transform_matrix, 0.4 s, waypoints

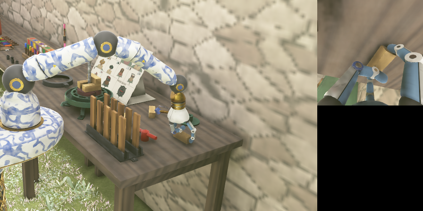R 629 -258 18, 13 1 -99, 99 5 13, 76, tips 0 29 102, 48 26 146, -47 27 146. Base. Camera -350 -1331 764, 58 72 -39, 80 -60 8
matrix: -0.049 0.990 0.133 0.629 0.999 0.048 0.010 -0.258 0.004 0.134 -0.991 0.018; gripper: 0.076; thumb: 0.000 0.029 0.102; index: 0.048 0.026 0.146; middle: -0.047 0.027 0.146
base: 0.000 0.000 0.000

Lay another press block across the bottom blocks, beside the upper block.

matrix: -0.049 0.990 0.134 0.624 0.999 0.048 0.010 -0.248 0.004 0.135 -0.991 0.059; gripper: 0.060; thumb: 0.000 0.028 0.101; index: 0.022 0.023 0.143; middle: -0.023 0.024 0.143
